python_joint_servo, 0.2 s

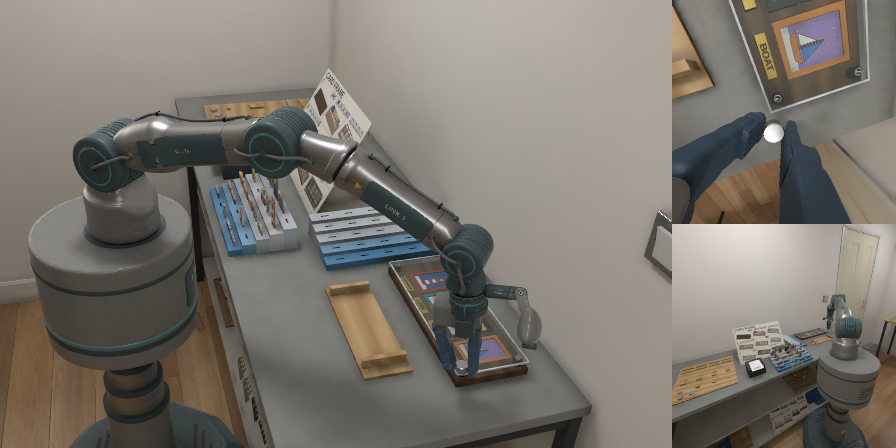R joints 34 67 47 1 57 82, 687 -430 70, 12 -6 -99, 89 -44 14, 24. Torso joints 194. Base. Camera 278 -1373 974, 14 84 -52, 99 -14 3
arm.servo_j([0.586, 1.176, 0.825, 0.023, 0.999, 1.431])
arm.gripper.move(0.024)
torso.move(0.194)
base.move(0.000, 0.000, 0.000)

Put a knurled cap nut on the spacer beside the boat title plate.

arm.servo_j([0.587, 1.183, 0.817, 0.022, 0.999, 1.430])
arm.gripper.move(0.020)
